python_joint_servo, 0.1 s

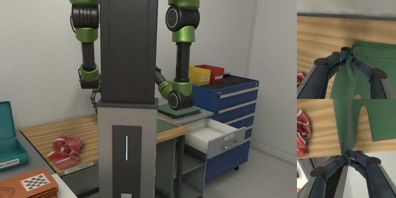R joints -34 -10 127 52 -108 108, 269 29 1034, -7 14 -99, 59 -79 -15, 0, tips 0 -8 145, 12 7 147, -12 7 146. L joints 11 20 73 24 -80 118, 596 301 908, -14 16 -98, 63 -74 -21, 1, tips 0 14 145, 12 -4 146, -12 -4 146. Torso joints 758. Base. Camera -1214 -109 1497, 96 2 -28, 3 -100 3
right.servo_j([-0.588, -0.181, 2.219, 0.912, -1.888, 1.877])
right.gripper.move(0.000)
right.move_thumb(0.000, -0.008, 0.145)
right.move_index(0.012, 0.007, 0.147)
right.move_middle(-0.012, 0.007, 0.146)
left.servo_j([0.190, 0.353, 1.273, 0.424, -1.391, 2.059])
left.gripper.move(0.001)
left.move_thumb(0.000, 0.014, 0.145)
left.move_index(0.012, -0.004, 0.146)
left.move_middle(-0.012, -0.004, 0.146)
torso.move(0.758)
base.move(0.000, 0.000, 0.000)

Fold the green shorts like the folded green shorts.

right.servo_j([-0.569, -0.175, 2.242, 0.916, -1.910, 1.885])
right.move_thumb(0.000, 0.015, 0.132)
right.move_index(0.012, -0.012, 0.137)
right.move_middle(-0.012, -0.010, 0.138)
left.servo_j([0.179, 0.359, 1.271, 0.409, -1.392, 2.071])
left.gripper.move(0.000)
left.move_thumb(0.000, -0.009, 0.133)
left.move_index(0.012, 0.013, 0.138)
left.move_middle(-0.012, 0.013, 0.137)
